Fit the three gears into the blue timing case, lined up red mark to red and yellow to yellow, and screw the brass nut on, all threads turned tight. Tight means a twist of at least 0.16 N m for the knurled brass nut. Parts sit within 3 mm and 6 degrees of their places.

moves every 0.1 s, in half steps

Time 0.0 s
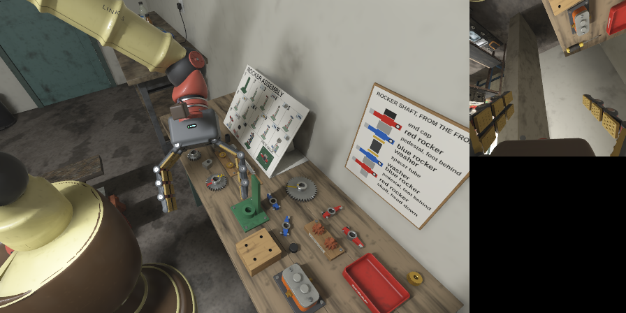C545 R478599314511562422599489505132e391491345

R497496500
B503497500
B509489500
B518477500
R506502498 B527466500
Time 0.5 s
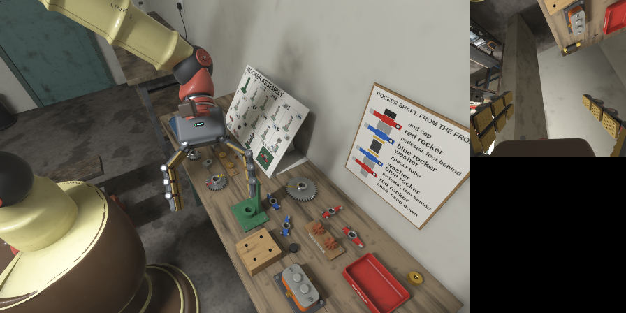C545 R484598314511562422599488505132e397491344

B535457500
B539451501
B541449501
B540450500
B537454500
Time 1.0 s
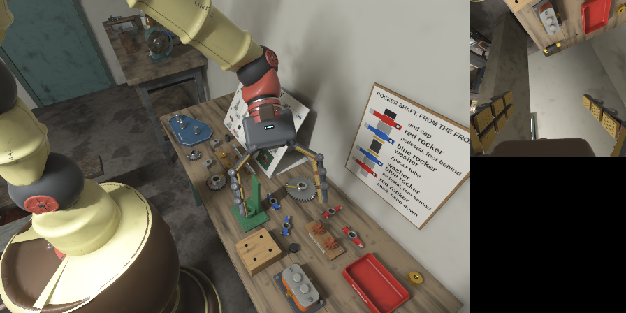C545 R516599310511562422599489505132e426491341

B532461500
B524471500
B514483500
hold
hold
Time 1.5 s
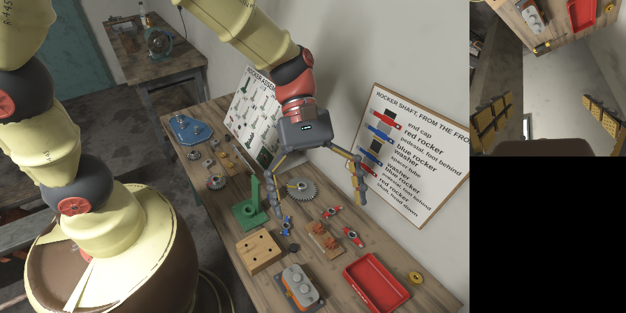C545 R529599308511562422599489505132e441491338

hold
hold
hold
R507514520503498497460
R506530544508494494460
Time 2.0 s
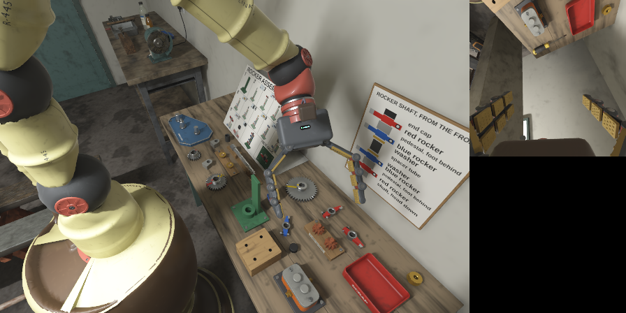C545 R530601310512563423599488506132e442491339

R510546567508492491460
R516554578505490490500
R520562585504490489460
R523564588505490488460
R523564588505490488460
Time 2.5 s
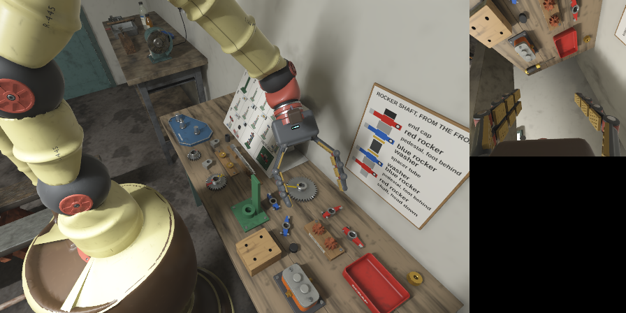C545 R535616331524564427597478513104e450497348

R521562587505488488460
R521562587507488489460
R520562588511490491465
R521564590521490497500
R521566590534490506500
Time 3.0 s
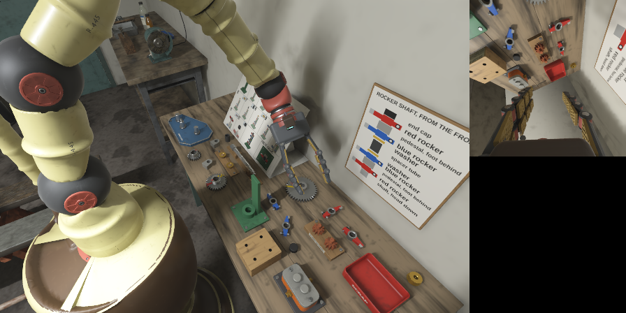C545 R541632353533569436594471518058e458505360

R521566587543492513500
R521566587549492521500
R520570585550492525500
R522572584550494525500
R519578581549494527500
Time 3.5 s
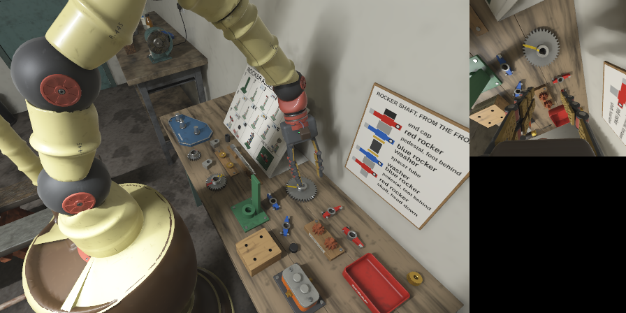C545 R546651375521593469598483513055e467509361

R518580574549494529500
R514584559544496531500
R509584542540496529500
R504576520527496519500
R502558506515498508500
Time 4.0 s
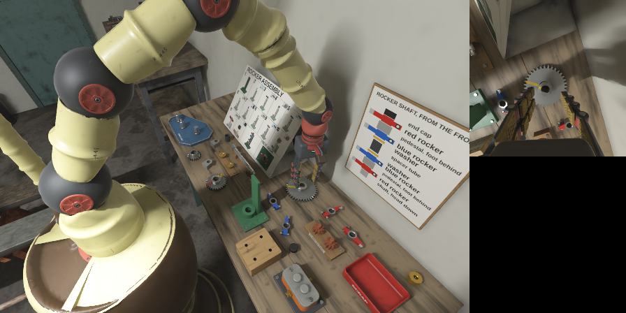C545 R549672386500600498599501513055e484522361

R497530500
hold
R497496500
hold
hold
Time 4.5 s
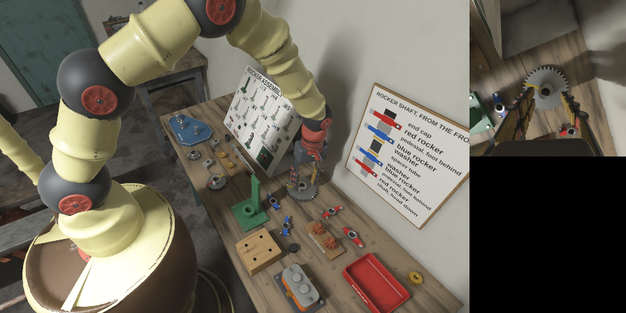C545 R548674386500600499599500513055e486525361

hold
hold
R497494500
hold
R497494500
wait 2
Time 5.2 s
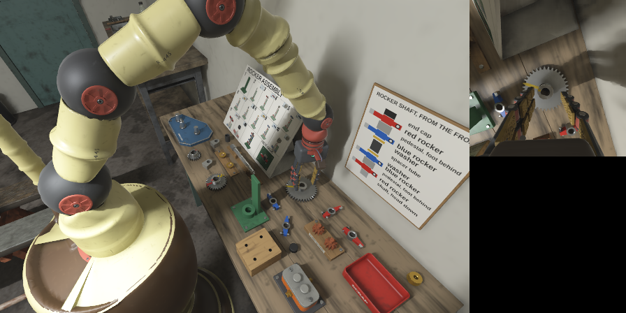C545 R548674386500600500599500513055e486524361

R496498501
R494502502
R493506504
R491506505
R493506504
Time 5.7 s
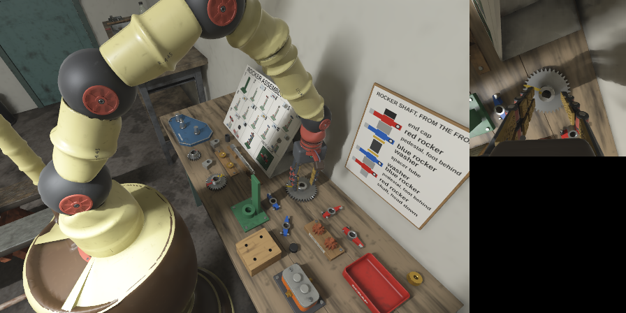C545 R547676387500600499599501513056e486525361

R493506501
R494508500
R496508501502498499500
R498508501502498499467
R498508501
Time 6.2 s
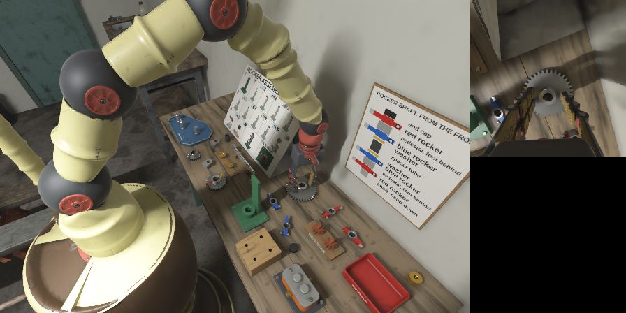C545 R547679387500600500599500514055e487527362

R497506500
R497502500
hold
hold
hold
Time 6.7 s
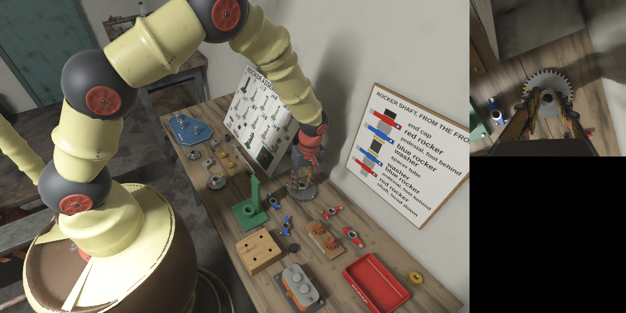C545 R547680387500600500599500514035e487527362

hold
hold
hold
R497468500500502500500
R496438498
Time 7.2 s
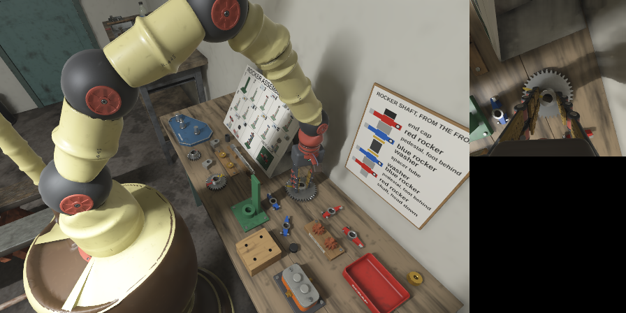C545 R547678387499600500599501513035e487527362

R486402496500504500500
R469380492500506500500
R445382491500508500500
R426396497500508500500
R410420511500508500500
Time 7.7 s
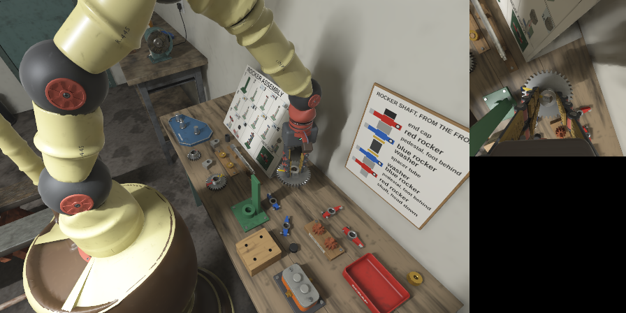C545 R535654386500600500600500508035e471509356

R405432531500508500500
R404446550498508501500
R407456566500508503500
R410468577501508502500
R413474582501508502500
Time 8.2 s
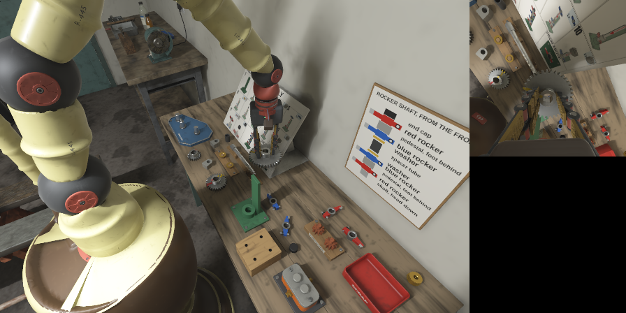C545 R513644400500600500600500501035e453500358

R415478585500508500500
R416482587501508502500
R416486587501508502500
R416488587501508502500
R416490587503508500500
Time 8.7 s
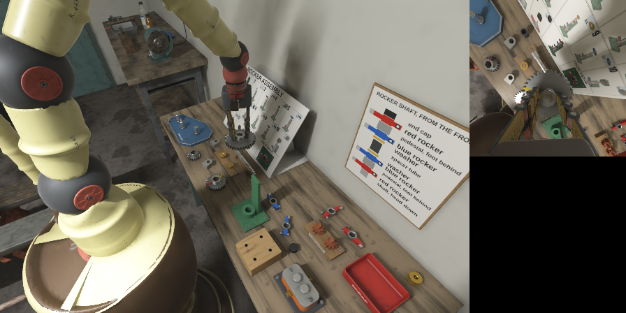C545 R492642422500600499600500493035e443498366

R418490586503508500500
R418490586501508502500
R419488587501508502500
R419492587501508502500
R419496587503508500500
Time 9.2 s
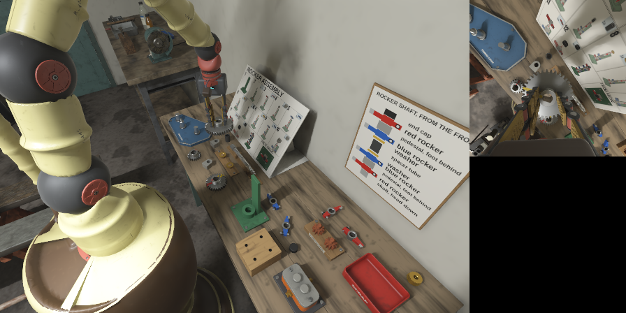C545 R472642444500600499599500486035e436500376

R421504589503508500500
R422510587501508502500
R424518586501508502500
R425526585503510500500
R427536584503508500500
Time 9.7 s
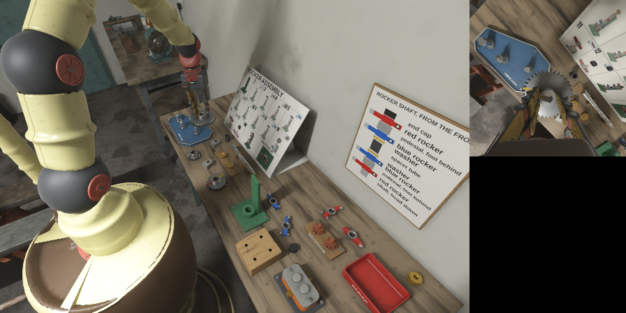C545 R453649465500600499598500479035e430507390

R430542578503508500500
R442548565501508502500
R456550548503506500500
R477544525503504500500
R489534509
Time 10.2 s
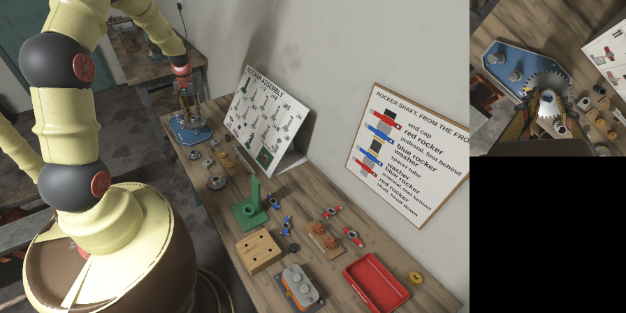C545 R442663478500600499596500474035e426518404

R498514501
hold
hold
hold
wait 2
R500490497
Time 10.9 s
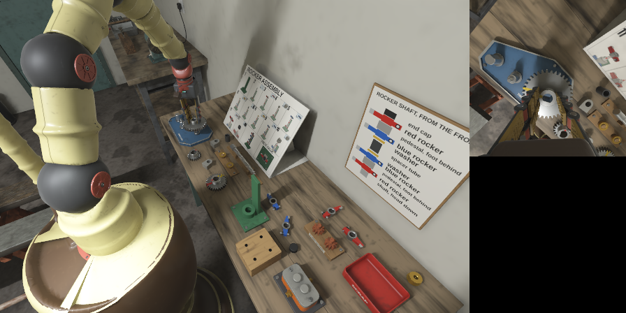C545 R442665478500600500596500474035e426520406

R502490496
hold
R500490494
hold
R500490497
hold
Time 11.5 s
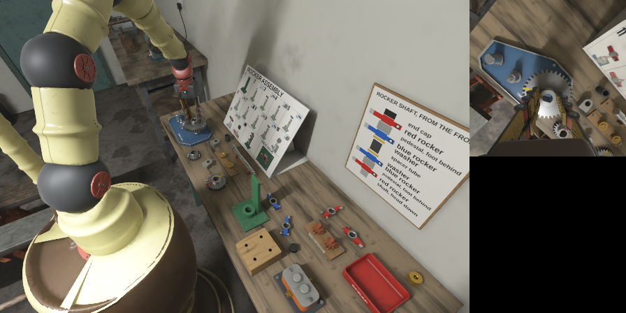C545 R442664478500600500596500474035e426520406

R500492497
R500496497
R499500498
R500502500
R500502500
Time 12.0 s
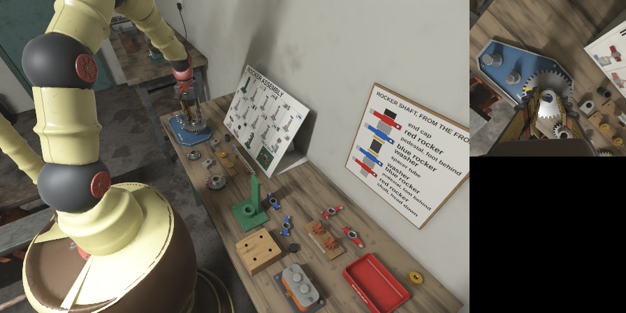C545 R442667478500600499596500474035e426521407

R499502498
R500500497
R500500497
R500502497
R499502496
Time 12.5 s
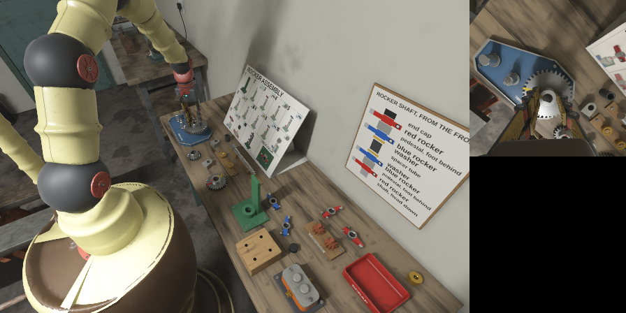C545 R442669479500600500596500474035e426522408

R499502496
R500502497
R500502497
R500502497
R500502497
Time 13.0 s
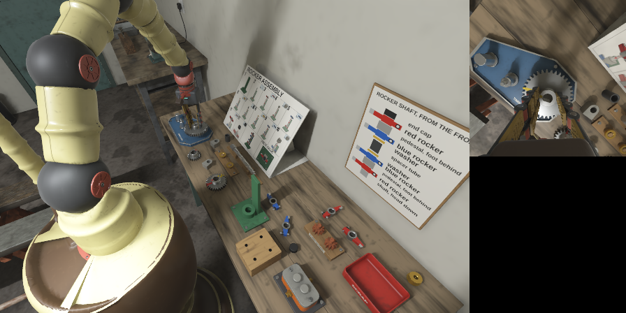C545 R442672479500600500596500474035e427524409

R500502497
R500502497
R500502497
R500502497
R500502497
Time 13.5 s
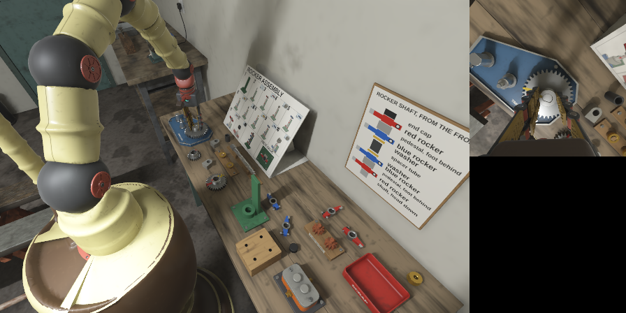C545 R442675479500600500596500474035e427526410

R500498497
R500494497
hold
hold
R500498497500500500512
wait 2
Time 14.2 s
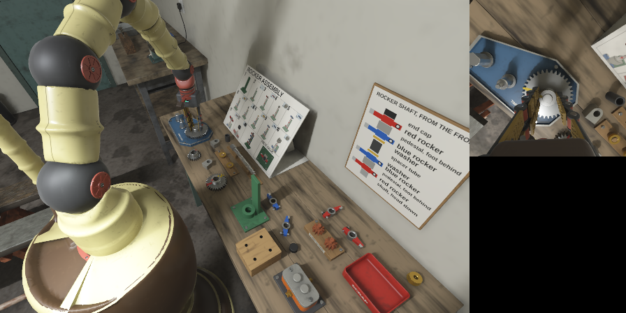C545 R442676479500600500596500474035e427527411

hold
hold
R499498496
hold
hold
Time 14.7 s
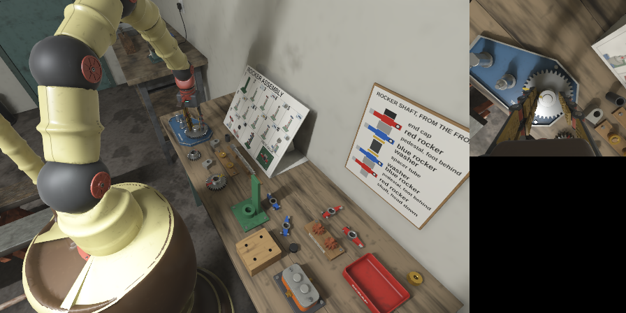C545 R442676479500600499596500474047e427527411

hold
hold
R500470497503496497500
R500442494506490495509
R502420480514478483500
R503420458521466472500
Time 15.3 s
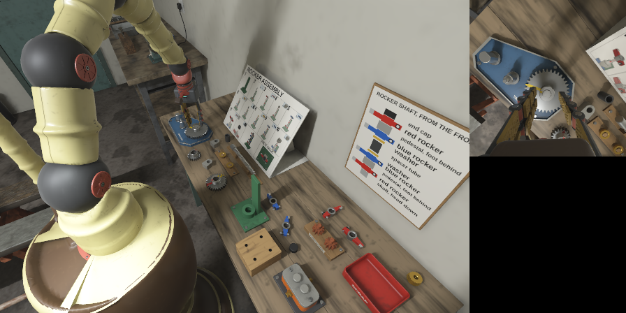C545 R442667478505600504598496480047e425520405

R503432442521460466500e462430425
R502446435517460464500e465444428
R502464428511460470500e473460434
R502482409496454480500e489470441
R501498399484452493500
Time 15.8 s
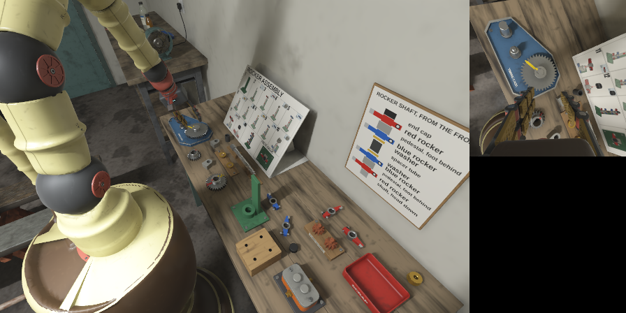C545 R443656461524595522595472514056e417505385

R502514409475458505500
R500528426472464516500
R502540441470466520500
R500552450473466523500
R498560460475468524500
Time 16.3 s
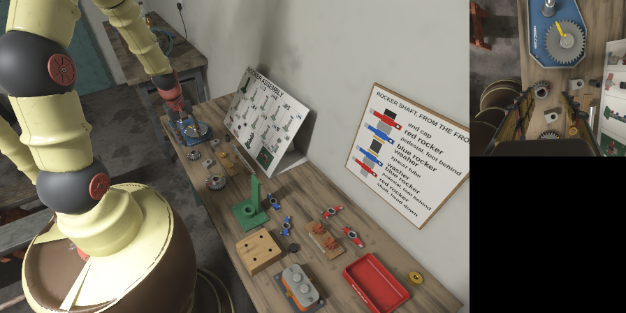C545 R443664443508599506586490550056e424504388

R496558477486480517500
R498550488494490508500
R498526494
R500506497
hold
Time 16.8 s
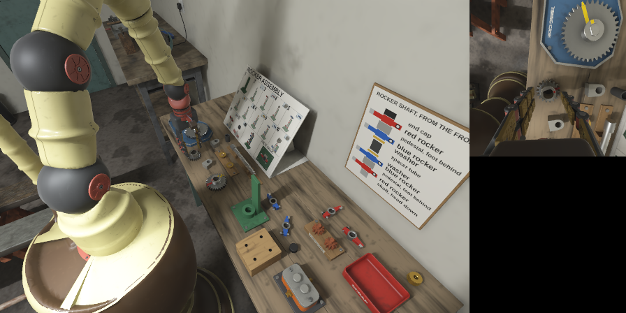C545 R442674440500600500581500558056e429510396

R500496497
hold
R500500500
R502504499
R500508497
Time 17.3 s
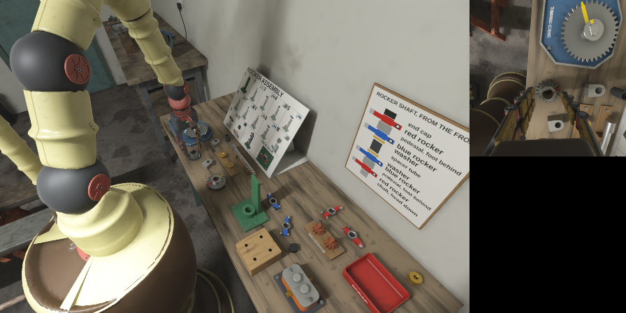C545 R442674440500600500581500558056e429511396

R500508497
R500508497
R500508497
R500508497
R499508498500500500467
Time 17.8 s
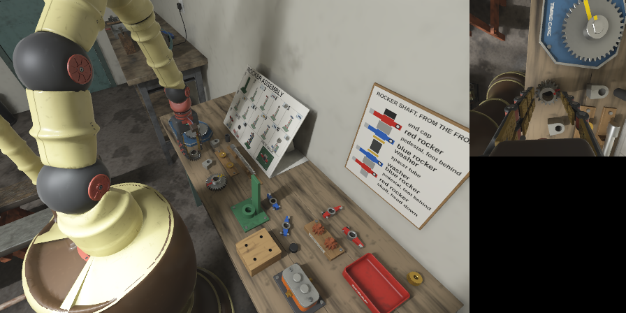C545 R442677440500600500581500558056e430513398

R499508498
R500508497
hold
R500500497
hold
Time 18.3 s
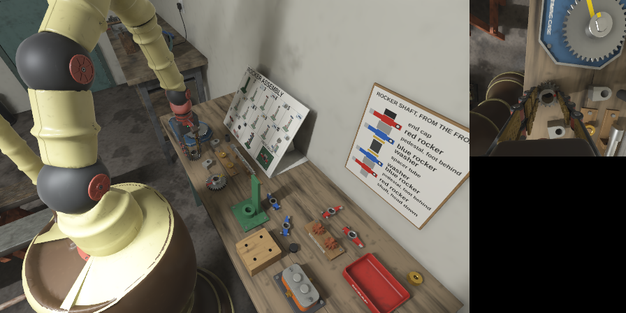C545 R443679440500600500581500558039e430514400

hold
hold
R500468497500506500500
R498438501500516500500
R495408515503536500500
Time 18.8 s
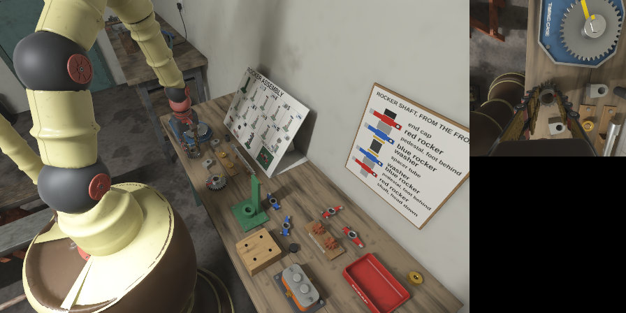C545 R442675441500600500584500554035e429511396

R488400526500554500500
R479402549500568500500
R472414569500572500500
R466428584500572500500
R464442591501572502500
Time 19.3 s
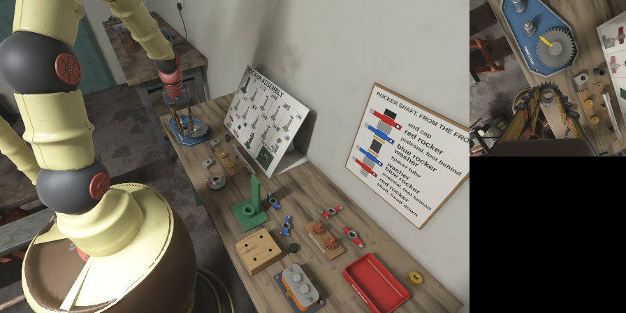C545 R437653454501600500600499503035e422503389

R460456595501572502500
R460466597501572502500
R457476600501572502500
R458486602503572500500
R457500600503572500500
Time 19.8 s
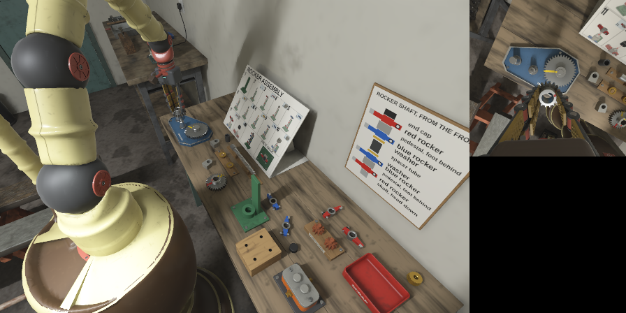C545 R427647479500600499583499444035e417509400

R457510600503570500500
R458526596503572500500
R462538591503570500500
R470552573503566500500
R477558554503556500500
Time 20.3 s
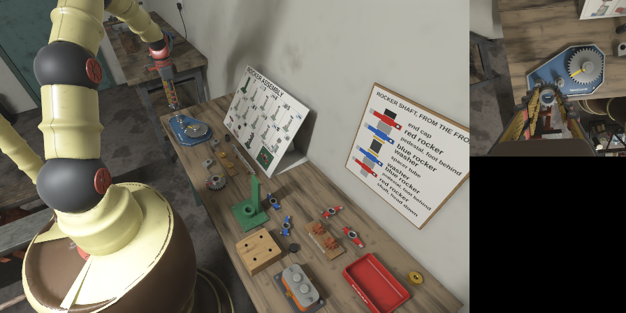C545 R417655503500600499536499407035e413525417

R488554526503540500500
R497542508503524500500
R500522497
hold
R500494497
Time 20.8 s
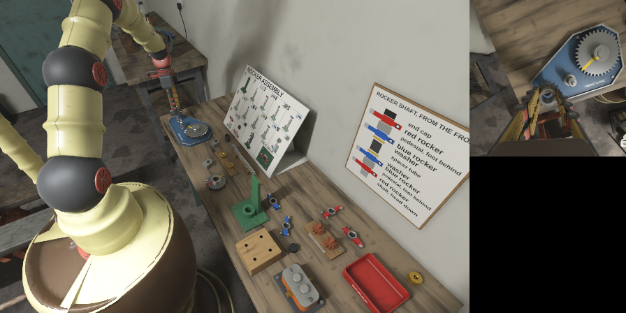C545 R416665507500600500516500401035e412533422

hold
hold
R500498497
R500502497
R500506497
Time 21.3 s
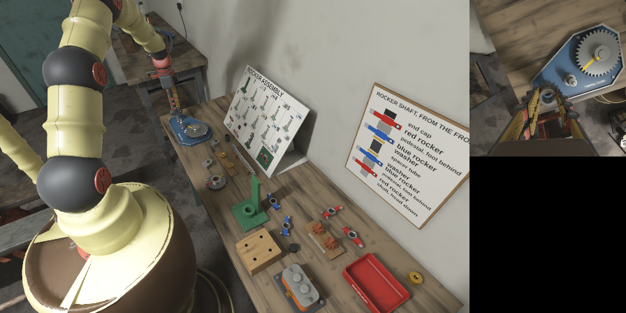C545 R416666507500600499517500401035e412533422

R499506498
R499506498
R499506498
R500506497
R500506497
